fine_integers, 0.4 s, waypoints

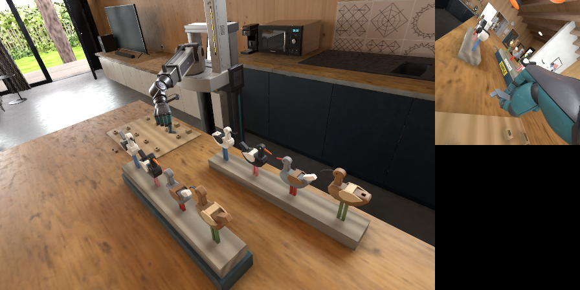R 610 445 1023, 23 33 -92, 48 78 40, 0, tips 16 37 122, 16 63 122, 7 34 78, -8 29 71, -17 31 63. Base. Camera 1129 1298 1541, -58 -61 -54, -67 73 -11
60968,44509,102339,8032,28416,5886,0,1582,3680,12209,1558,6335,12227,654,3357,7759,-809,2936,7063,-1711,3071,6271,0,0,0

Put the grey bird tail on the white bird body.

59833,50928,105339,8256,25251,7602,0,1649,4259,12072,1674,5737,12124,650,3350,7620,-809,2936,6763,-1699,3073,6233,12,-45,0
